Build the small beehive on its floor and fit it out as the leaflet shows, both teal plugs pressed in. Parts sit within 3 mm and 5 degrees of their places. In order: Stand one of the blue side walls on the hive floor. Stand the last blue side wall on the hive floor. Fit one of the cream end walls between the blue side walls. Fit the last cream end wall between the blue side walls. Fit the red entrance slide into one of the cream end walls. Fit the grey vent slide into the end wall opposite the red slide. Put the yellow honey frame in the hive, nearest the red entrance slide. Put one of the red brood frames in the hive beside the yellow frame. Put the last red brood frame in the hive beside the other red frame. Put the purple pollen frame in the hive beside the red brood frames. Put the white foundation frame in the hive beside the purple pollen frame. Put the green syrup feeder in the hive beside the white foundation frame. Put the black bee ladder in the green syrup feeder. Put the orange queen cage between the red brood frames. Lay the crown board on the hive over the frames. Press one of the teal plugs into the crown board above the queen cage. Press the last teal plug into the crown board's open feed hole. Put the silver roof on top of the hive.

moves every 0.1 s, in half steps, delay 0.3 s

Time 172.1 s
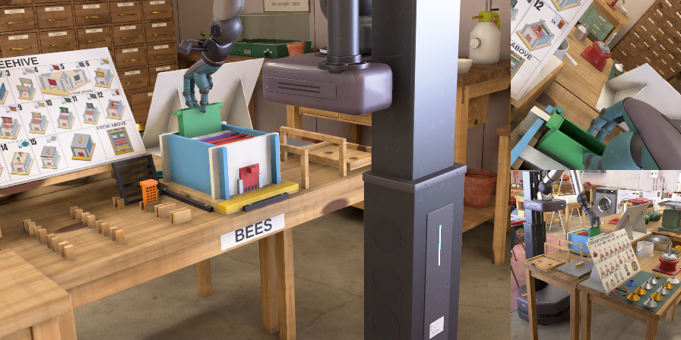C516 R457574653498600505435495576019t515530624i524564626m506564625r490543556l478542551e494442602

R509530493
R506518496
hold
hold
hold
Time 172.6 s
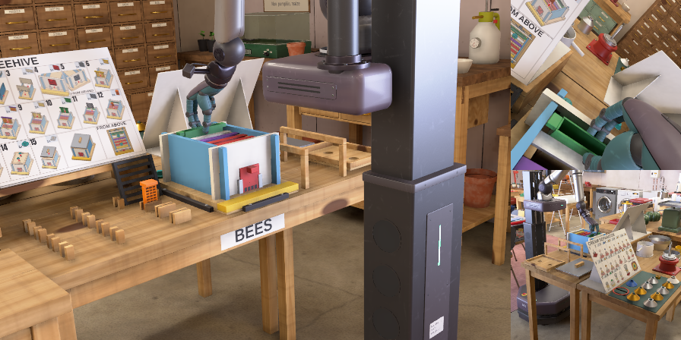C516 R458584651498600505435495576019t515530624i524564626m506564625r490543556l478542551e488449605

hold
Rt501509498i499495499m500496499
Rt499500500i500499500m500500501
Rt500498500i500502500m500502500
Rt500496500i500504500m500505500
Rt500496500i500506500m500506500r500499502l500499501
Rt501496500i500504500m500507501r500498506l500498505
R502502501t501496500m500508501r500499504l500499504
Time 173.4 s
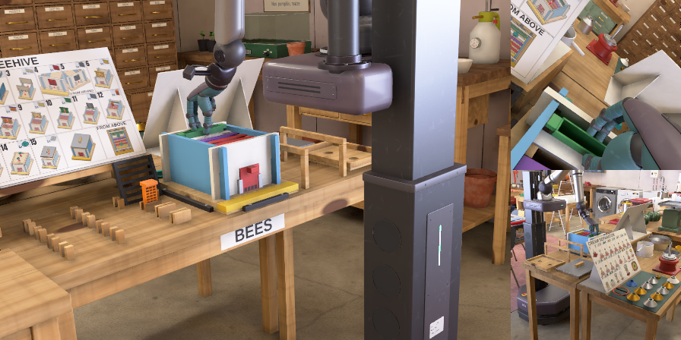C516 R458584651498600505435495576022t514528625i524565626m506564625r490543556l478542551e488450605

Rm500508501r500497504l501498504
Rm500509502r500498504l501499504
Rm500509502l501500504
R504502501t501498500i500501499m500510502
R504502500r500500502
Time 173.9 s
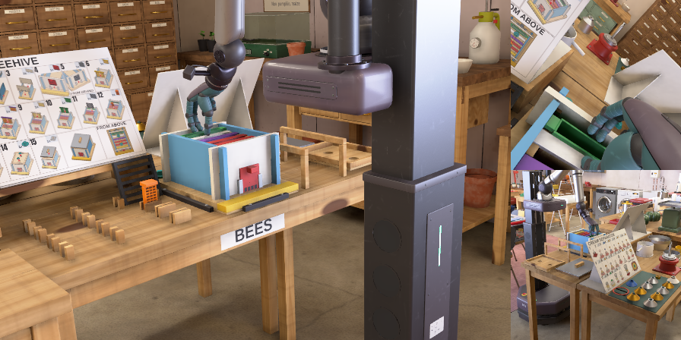C516 R458584651498600505435495576028t515524624i524569626m506566624r490540561l478539556e488450605

R505500498501500503500m500510503r500501501l500500501
R505498498506498507500i500500501m501510503r500501501
R505496498512498513500r500501501
R505492498520498520500i500499500m501508502
R504492500521498523500m500507502
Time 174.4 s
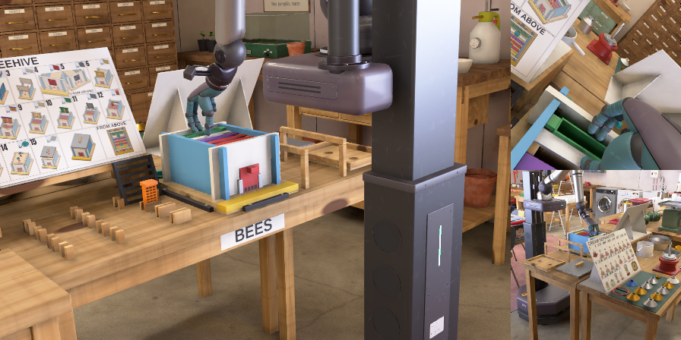C516 R459584650498600506435494576031t516524624i524570625m506569625r490540565l479539559e488450605

R500492504518498520500t499501500m500504501
R497494509512498513500m500502500
R493496514t499502500m500499500
R490498515503500503500m500496499
R490500515t500501500m500494499
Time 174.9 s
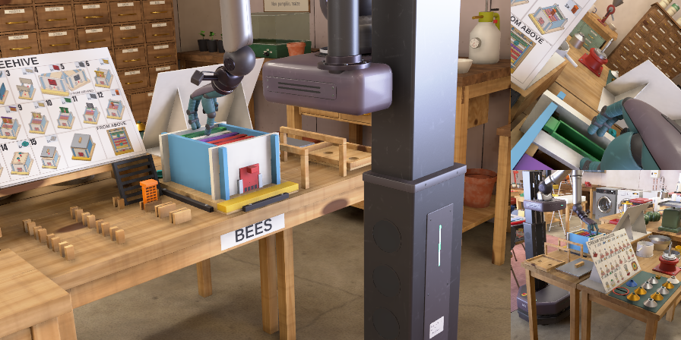C516 R458583651485597517435477573035t515523624i524569625m507576627r490540566l479539560e485453606

R491500512m500495499
hold
hold
R502500501
hold
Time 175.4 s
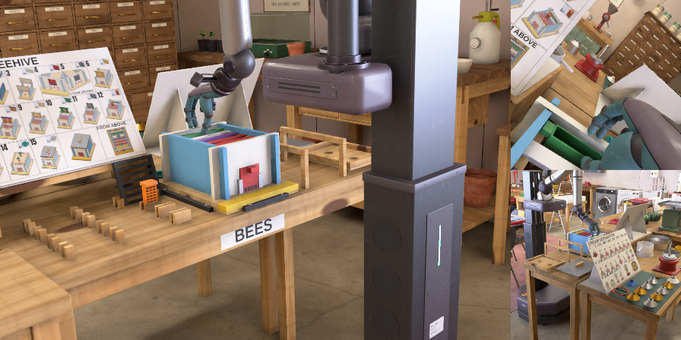C516 R456582654483597519436474572031t515524624i524569625m507571626r490540566l479539560e485454607

hold
Rm500499500
hold
R503494499
R503478499
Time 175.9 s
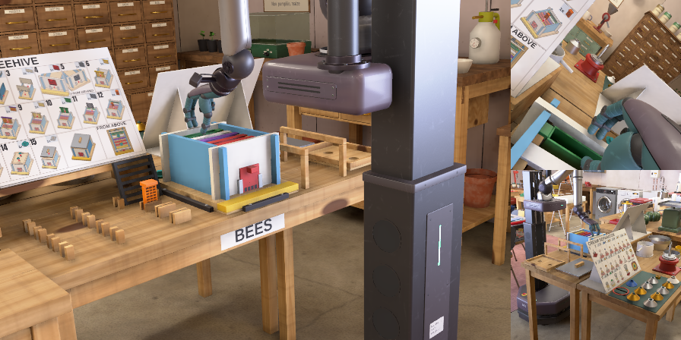C516 R456583654483597519436474572030t515524624i524569625m507570625r490540566l479539560e485454607

R502462501
R502456501
R503462499
R503476499
hold
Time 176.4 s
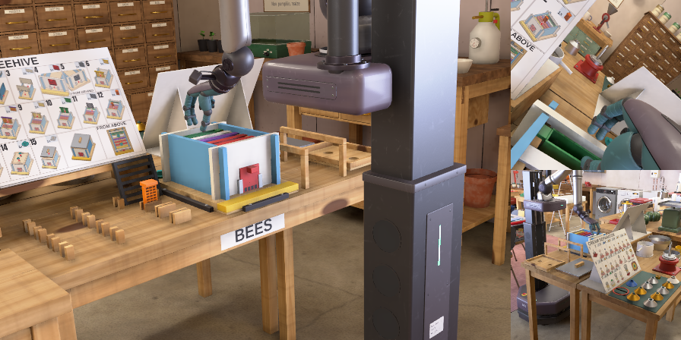C516 R456579654483597519436474572030t515524624i524569625m507569625r490540566l479539560e487450605

R502494501
hold
hold
hold
Rt500498501i499503501m500499499
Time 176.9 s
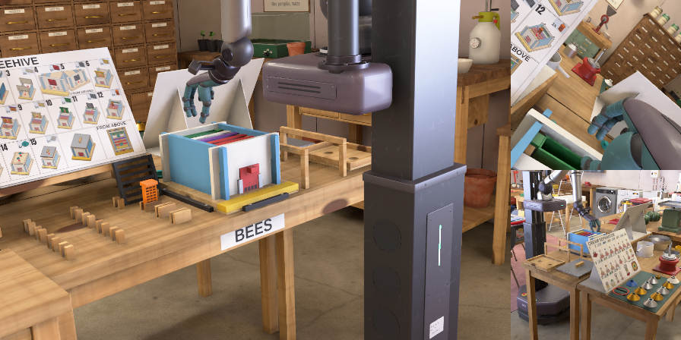C516 R456575654483597519436474572030t515524624i524569625m507569625r490540566l479539560e489448604

Rt500489502i498514503m499488491
Rt500476501i495526501m498478475
Rt500471499i494528498m499480462
Rt501475497i495521496m500489463
Rt500486497i496511497m501496480
Ri497504498m501499491
Rm500500495
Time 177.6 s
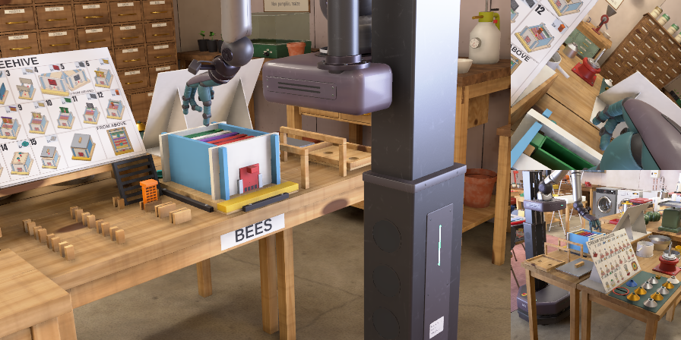C516 R456575654483597519436474572060t515497625i519599626m505545591r490540566l479539560e489448604

Rt500502501i499498501
R492492488502500501500t500511502i500489501
R473482471503500503500t500512501i500488500
R448480444505500504500t500512501i500488500e471494436
R426488423506500507500i500490500e456504417
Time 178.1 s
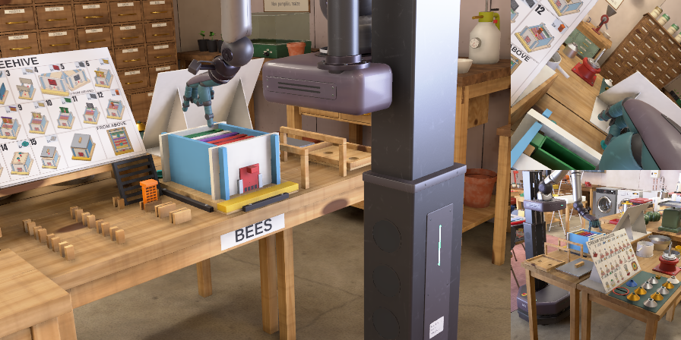C516 R456575654483597519436474572069t515489623i515602625m506544574r490540566l479539560e489448604

R412498410506500507500t500506499i500488500
R405506405506500507500t500508499i500489500
R407512406506500507500t500509500i500495500
R410518409508500507500t500510500i500496500
R423532420t500500499
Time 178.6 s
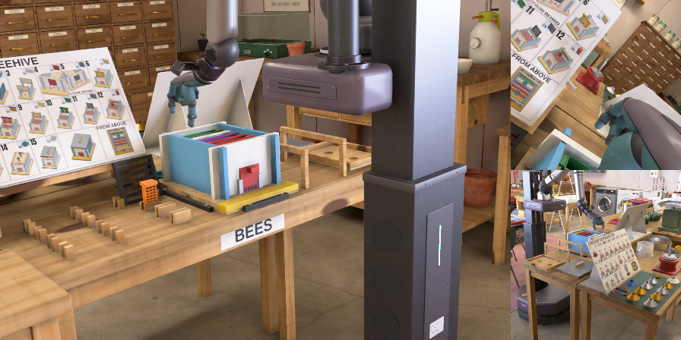C516 R442573642480595523437470571041t515506625i515580626m506544574r490540566l479539560e481448588

R439548435505500504500t500503499i500492499m501500499r500500499l500500499
R458560452503500503500t500504500i500499500m500500501r499500500l501500500
R473566469503500503500m500500501l501500500
R485562482t500501500i500501500r500500501
R495556492t500506499i500493499m500500499r500500499l500500499
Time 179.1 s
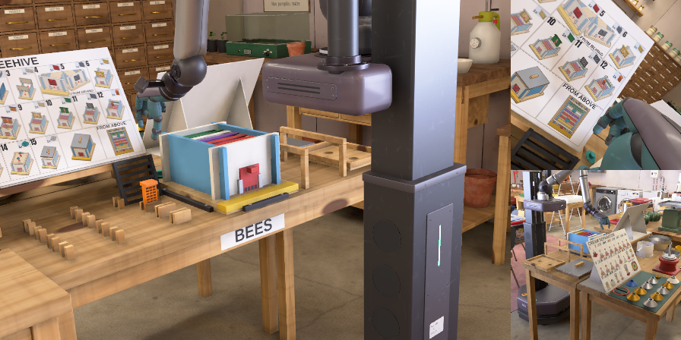C516 R425579625476593527438464570029t515514624i515572625m506544573r490540565l479539559e471458574

R499538497t500502500i499500500m501500500r501500500l500499500
Ri500502500m500500501l500500501
Rm500500501r500500501l500500501
hold
hold
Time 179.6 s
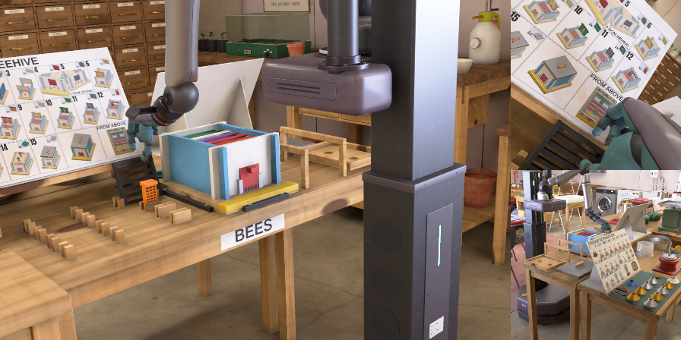C516 R422591622475593528438463570023t515520624i515572625m507544574r490540566l479539559e465468574

hold
hold
R504498501
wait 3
R499506502
R497516503
R497520503
R499520502
R502514501
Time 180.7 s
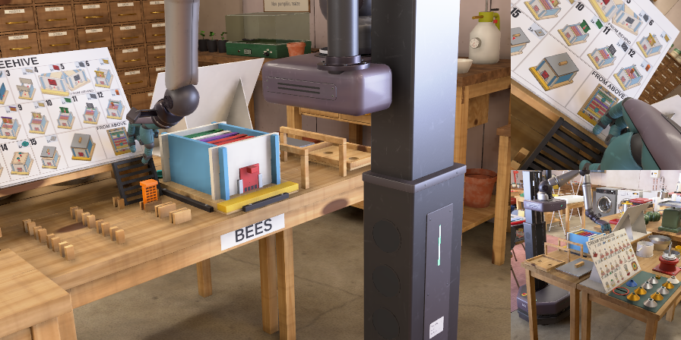C516 R422592622475593528438463569024t515519624i515574625m506544575r490540566l479539560e465469574

R503512499
hold
hold
R507500494
R510498491
